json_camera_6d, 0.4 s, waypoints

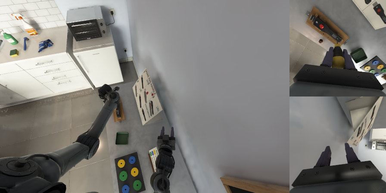R 143 205 705, 25 -52 82, -95 4 31, 46. L -244 72 889, 2 51 86, 70 60 -37, 30. Base. Camera 1013, 0 -50 -87
{"right": {"position": [0.143, 0.205, 0.705], "rotation": [0.190, 0.855, 0.483, -0.950, 0.035, 0.311], "gripper": 0.046}, "left": {"position": [-0.244, 0.072, 0.889], "rotation": [0.710, -0.610, 0.353, 0.704, 0.604, -0.374], "gripper": 0.030}, "base": [0.000, 0.000, 0.000]}

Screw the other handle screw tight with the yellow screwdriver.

{"right": {"position": [0.143, 0.205, 0.705], "rotation": [0.182, 0.859, 0.478, -0.952, 0.032, 0.306], "gripper": 0.046}, "left": {"position": [-0.243, 0.075, 0.893], "rotation": [0.711, -0.608, 0.352, 0.703, 0.605, -0.375], "gripper": 0.000}, "base": [0.000, 0.000, 0.000]}
